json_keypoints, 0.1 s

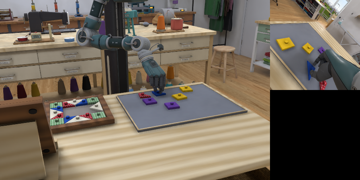R 397 -236 34, 2 1 -100, 96 -27 1, 8, tips 15 30 124, 15 63 125, 7 43 74, -10 40 66, -21 39 59. Base. Camera 1032 -1111 458, -62 70 -36, 76 66 -2
{"arm": {"points": [395.2, -237.6, 154.3, 383.6, -232.6, 34.1, 410.7, -240.1, 34.5], "thumb": [14.5, 30.1, 124.4], "index": [15.3, 63.2, 125.2], "middle": [6.5, 43.3, 74.1], "ring": [-9.9, 40.1, 65.8], "little": [-21.4, 38.9, 59.3]}, "base": [0.0, 0.0, 0.000]}

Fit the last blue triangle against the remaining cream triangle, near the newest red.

{"arm": {"points": [394.7, -238.0, 153.4, 386.3, -233.9, 33.3, 407.2, -239.7, 33.6], "thumb": [14.5, 35.1, 124.4], "index": [15.3, 59.2, 125.2], "middle": [6.5, 43.2, 74.2], "ring": [-10.0, 40.0, 65.8], "little": [-20.8, 39.1, 58.9]}, "base": [-0.1, 0.1, 0.000]}
